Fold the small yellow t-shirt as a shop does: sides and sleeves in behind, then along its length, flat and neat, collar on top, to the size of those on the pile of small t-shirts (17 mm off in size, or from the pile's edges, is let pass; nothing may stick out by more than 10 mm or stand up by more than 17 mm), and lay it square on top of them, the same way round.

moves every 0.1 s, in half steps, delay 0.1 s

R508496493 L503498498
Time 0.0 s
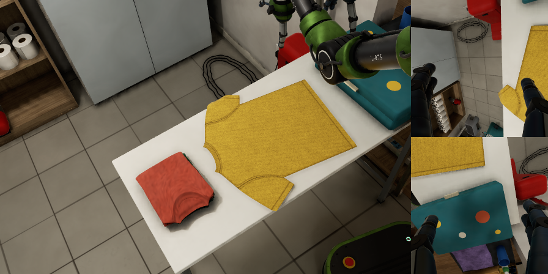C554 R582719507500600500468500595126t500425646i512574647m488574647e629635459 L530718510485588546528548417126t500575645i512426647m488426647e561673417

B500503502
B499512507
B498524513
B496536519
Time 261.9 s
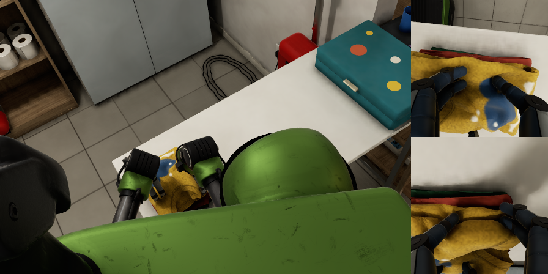C554 R461769400501600499563498423062t500460646i512539646m488539647e505716307 L429768395505600501448502586038t500528645i512473646m488473647e415709295

R498496498 Lt500501501
R498496498
Rm500499500
R498498498
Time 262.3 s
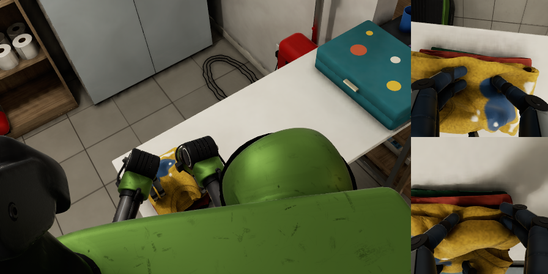C554 R461769400501600499563498423062t500460646i512539646m488539647e505716307 L429768395505600501448502586038t500528646i512473647m488473647e415709295

R497498497
R495498495
R493498494
R493500494
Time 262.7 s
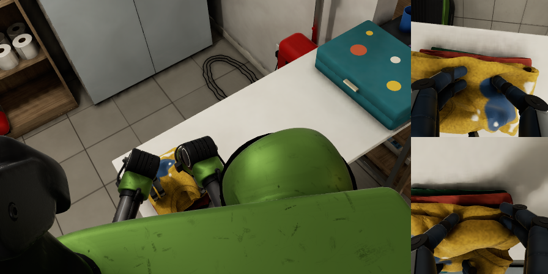C554 R461769399501600499563498422062t500460646i512539646m488539647e505716307 L429768395505600501448502586038t500528646i512473647m488473647e415709295

R493500494
Rt500501500
hold
hold
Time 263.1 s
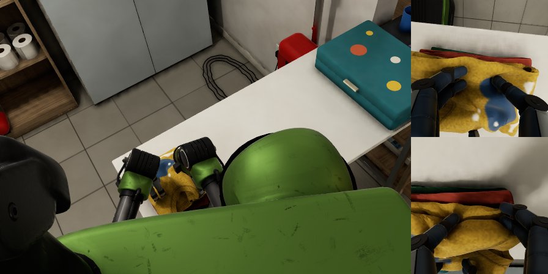C554 R460769399501600499563498423061t500460646i512539646m488539647e505716307 L429768395505600501448502586038t500528646i512473647m488473647e415709295

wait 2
R498496498 Lm500500501
R498492498 Li500500499
R498490498t500499500
R500488500
R500488500 Lm500500499
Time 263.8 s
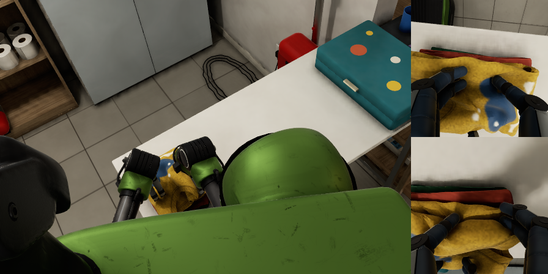C554 R460768399501600499563498423061t500460646i512539646m488539647e505716307 L429768395505600501448502586038t500528646i512473646m488473647e415709295

R500488500 Lt500500499
R498488498 Li500500501
R498488498
R500486498 Lt500501500
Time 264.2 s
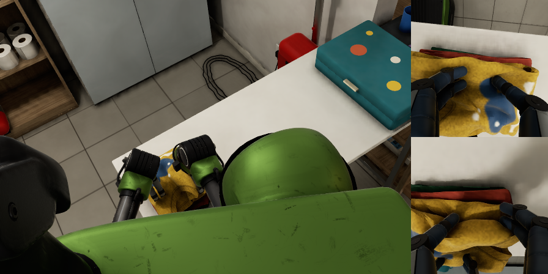C554 R460766399501600499563498423062t500460646i512539646m488539647e505716307 L429768395505600501448502586038t500528645i512473646m488473646e415709295

R502486498502498500500
R504486501502496500500 Lt500501501
R504488501500494500500
R505488503
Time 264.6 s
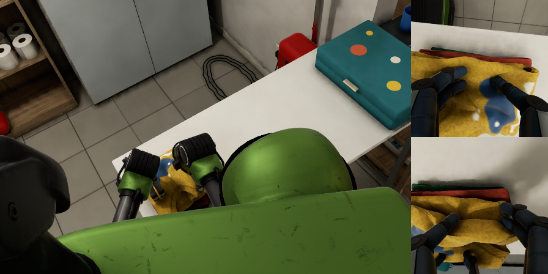C554 R460764399501600500564499423062t500460646i512539646m488539647e505716307 L429768395505600501448502586038t500528645i512473647m488473646e415709295

R507486504500496500500 Lm500500501
R509486506500496500500
R511486506500494500500
R513486507500494500500
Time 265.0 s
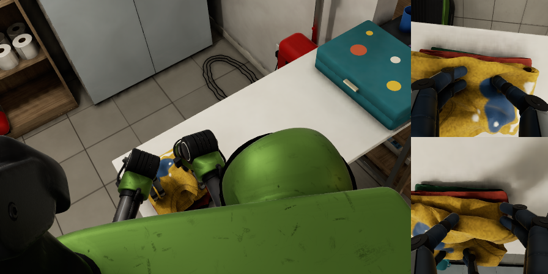C554 R461762400501600500566499425062t500460646i512539646m488539647e505716308 L429768395505600501448502586038t500528645i512473647m488473647e415709295

R515486507500494500500 Li500499500
R515484507
R515484507500496500500
R516484510500496500500
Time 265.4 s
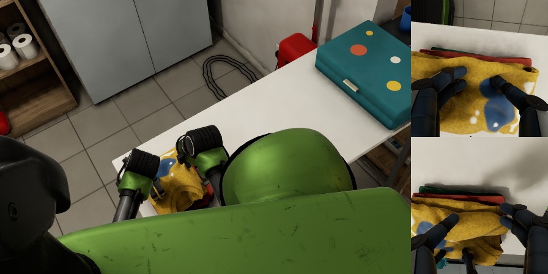C554 R464760401501600499569499427062t500460646i512539646m488539647e505716309 L429768395505600501448502586038t500528645i512473647m488473647e415709295

R516486510500494500500
R511490506
hold
hold
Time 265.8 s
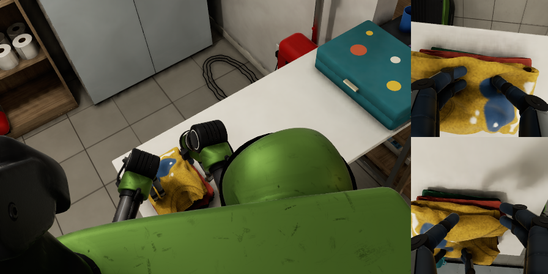C554 R466758403501600499571499429062t500460646i512539646m488539647e505716310 L429768395505600501448502586038t500528645i512473647m488473647e415709295

Lm500500499
hold
R500498498 Li500500499
Ri500517500
Ri500515501
Ri500513500 Li500500501
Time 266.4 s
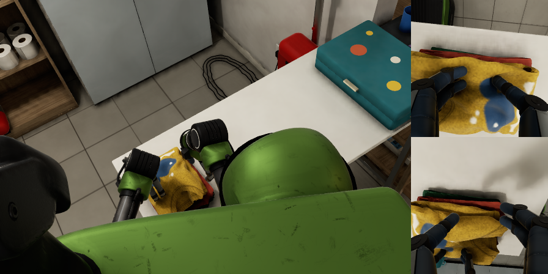C554 R467757403501600499571499429064t500460646i512542647m488539647e505716310 L429768395505600501448502586038t500528645i512473646m488473646e415709295

Ri500509500 Li500500501m500500501
Ri500508500
Ri500507500
Ri500507500
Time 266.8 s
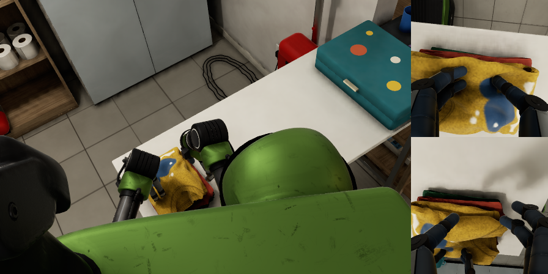C554 R467757403501600499571499429072t500460646i512558647m488539647e505716310 L429768395505600501448502586038t500528645i512473647m488473647e415709295

Ri500507500
Ri500507500
Ri500507499
Ri500507499
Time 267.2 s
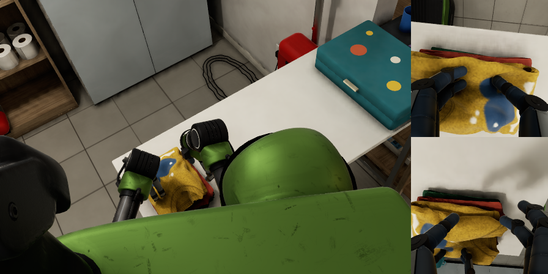C554 R467758403501600499571499429077t500460646i512568647m488539647e505716310 L429768395505600501448502586038t500528645i512473647m488473647e415709295

Ri500507498 Lt500500501
Ri500506499
hold
R498500498 Lm500501500
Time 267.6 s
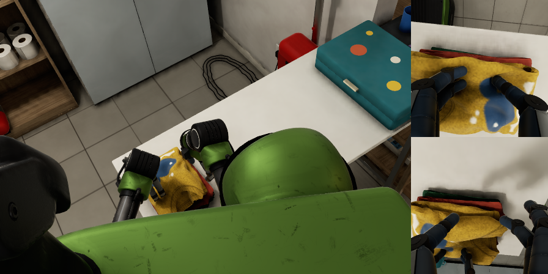C554 R467758403501600499571499429081t500460646i512577645m488539647e505716310 L429768395505600501448502586038t500528646i512473647m488473647e415709295

R500508498 Lt500501500
R500516498
R502522498
R502522498
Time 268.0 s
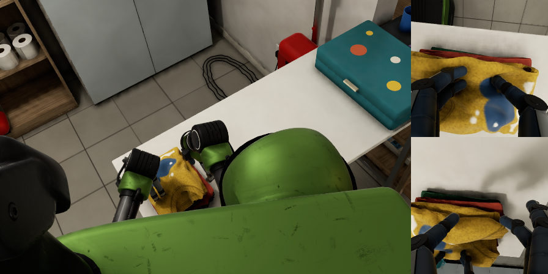C554 R467759403501600499571499429081t500460646i512578646m488539647e505716310 L429768395505600501448502586038t500528646i512473647m488473647e415709295

R503522497500498500500
R503522497 Lt500501499
R502518498
R500516498
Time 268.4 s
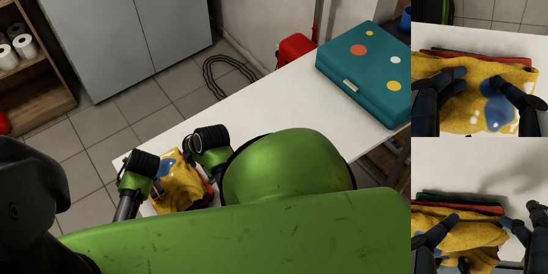C554 R467763403501600499571499430081t500460646i512578646m488539647e505716309 L429768395505600501448502586038t500528645i512473647m488473647e415709295

R500514498
R500514498
R500512498
R498512498 Lt500501501
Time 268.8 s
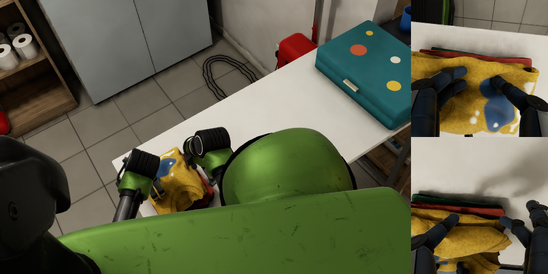C554 R467766403501600499571499430081t500460646i512578646m488539647e505716309 L429768395505600501448502586038t500528645i512473647m488473647e415709295

R498510498
R498508498
R500506498
R500506498
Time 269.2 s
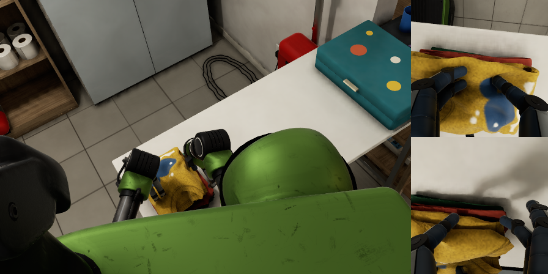C554 R467768403501600499571499430081t500460646i512578646m488539647e505716309 L429768395505600501448502586038t500528646i512473647m488473647e415709295

R498504498 Lm500500499
R497502497 Lm500499500
R495500495500502500500 Lm500499500
R493498494500504500500
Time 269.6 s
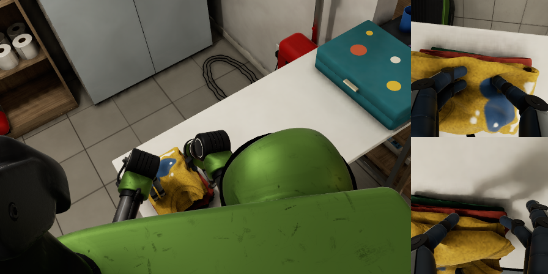C554 R467769403501600499571499430081t500460646i512578646m488539647e505716309 L429768395505600501448502586038t500528646i512473647m488473646e415709295

R491498492500506500500
R490498492500506500500
R490498492500508500500
R490498492 Lt500500501m500500501
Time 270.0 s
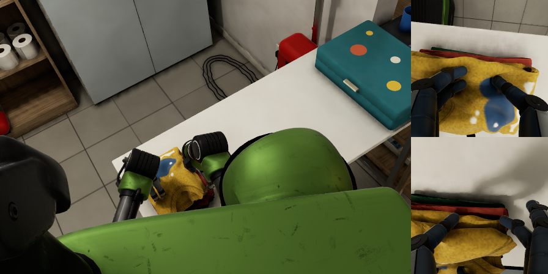C554 R466769402501600499569499428081t500460646i512578646m488539647e505716308 L429768395505600501448502586038t500528646i512473647m488473646e415709295

R490498492502508500500 Lt500500501
R490498492 Lt500501500
R490498492500506500500 Lt500501499
R490500492500506500500
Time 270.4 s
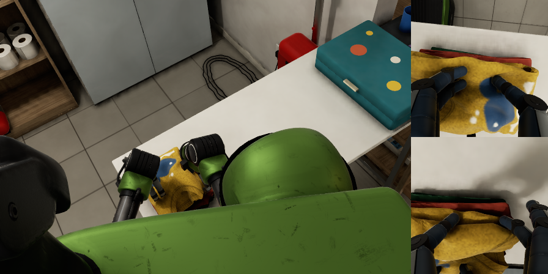C554 R464769401501600500566499425081t500460646i512578646m488539647e505716307 L429768395505600501448502586038t500528646i512473647m488473647e415709295

R490500492500508500500
R490500492500508500500
R490498492500508500500
R488498491500506500500
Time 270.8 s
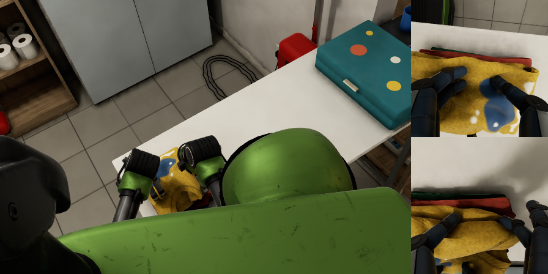C554 R462769400501600499563499422081t500460646i512578646m488539647e505716307 L429768395505600501448502586038t500528645i512473647m488473647e415709295

R490498492500506498500 Lt500500501
R491500492500506500500
R493500492
R495500495500504500500 Lm500500499
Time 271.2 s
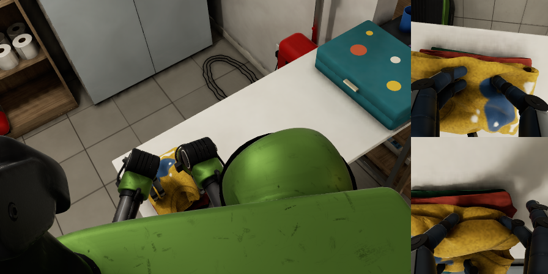C554 R461769399501600499560499420081t500460646i512578646m488539647e505717306 L429768395505600501448502586038t500528646i512473647m488473647e415709295

Lt500501500
hold
R498498498
hold
Lm500500501
hold
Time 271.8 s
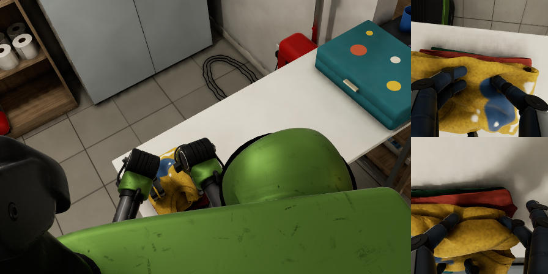C554 R460769399501600499559499419081t500460646i512578646m488539647e505717306 L429768395505600501448502586038t500528646i512473647m488473647e415709295

hold
R500496498
R500494498 Lm500501500
R498492498
R498490498
R498488498
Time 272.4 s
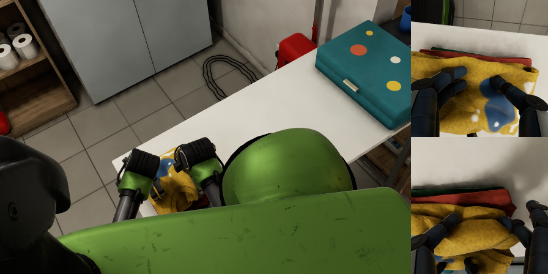C554 R460768398501600499559499419081t500460646i512578646m488539647e505717306 L429768395505600501448502586038t500528646i512473647m488473647e415709295

R500488498
R500488498
R500488498
R500486498500496500500
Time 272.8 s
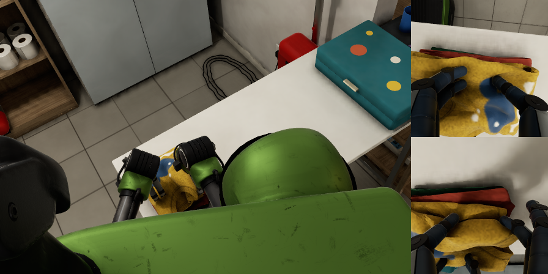C554 R460766398501600499559499419081t500460646i512578646m488539647e505717306 L429768395505600501448502586038t500528646i512473647m488473647e415709295

R500484500500494500500
R500484502500492500500
R500484502500492500500
R500484502500492500500
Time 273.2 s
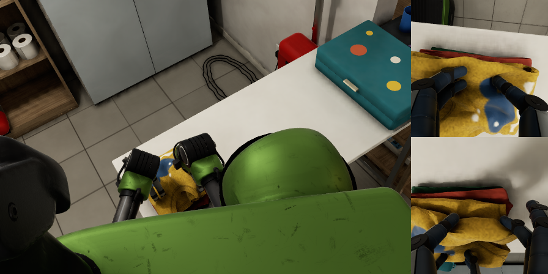C554 R460764399501600499561499421081t500460646i512578646m488539647e505716306 L429768395505600501448502586038t500528646i512473647m488473647e415709295

R500484502500492500500
R499482504500492500500 Lm500500501
R501482504500492500500 Lm500500501
R503482507500492500500 Lm500499500
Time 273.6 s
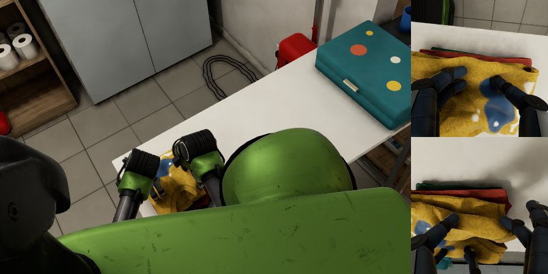C554 R460761399501600499565499424081t500460646i512578646m488539647e505716307 L429768395505600501448502586038t500528646i512473647m488473647e415709295

R503480507500492500500 Lm500500499
R503480507500492500500
R503480505500494500500
hold
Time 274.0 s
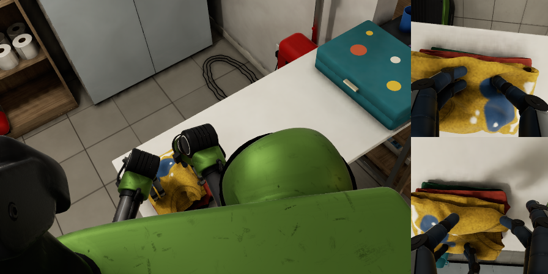C554 R461758401501600499569499427081t500460646i512578646m488539647e504716309 L429768395505600501448502586038t500528646i512473647m488473646e415709295

R500492500500498500500
hold
Lt500501500m500500501
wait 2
R492502500
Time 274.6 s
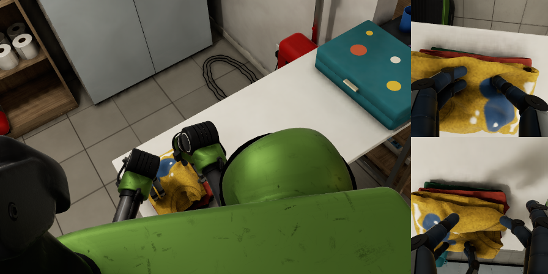C554 R461757401501600499570499428081t500460646i512578646m488539647e504716310 L429768395505600501448502586038t500528645i512473647m488473647e415709295

R485506501
R482510500
R482512498
R486512499500502500500
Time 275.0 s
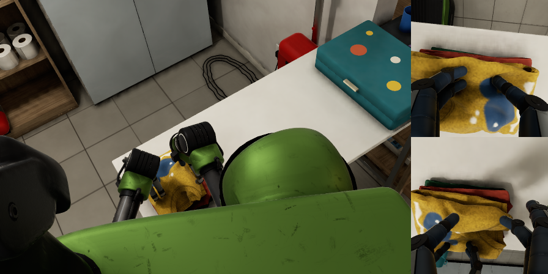C554 R459758402501600499570499428081t500460646i512578646m488539647e504716311 L429768395505600501448502586038t500528645i512473647m488473647e415709295

R490512500 Lt500501500
R494512499
R498512500
R498514498
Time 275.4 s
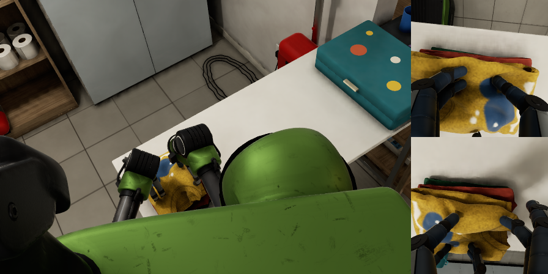C554 R457760402501600499569498428081t500460646i512578646m488539647e503716311 L429768395505600501448502586038t500528645i512473647m488473647e415709295

R500514498
R500514498
R500514498
R500514498 Lm500500499
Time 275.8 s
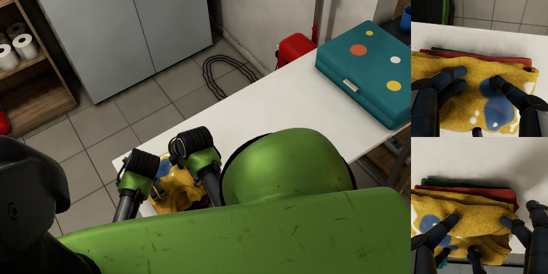C554 R457763402501600499569498428081t500460646i512578646m488539647e503716311 L429768395505600501448502586038t500528645i512473647m488473647e415709295

R500516500
R500516500
R500516500
R500516498
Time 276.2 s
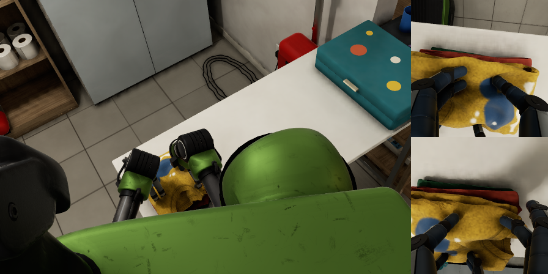C554 R458766402501600499569498428081t500460646i512578646m488539647e503716311 L429768395505600501448502586038t500528645i512473647m488473646e415709295

R502516498
Rm500501500 Lm500500501
R502506498
R504502501
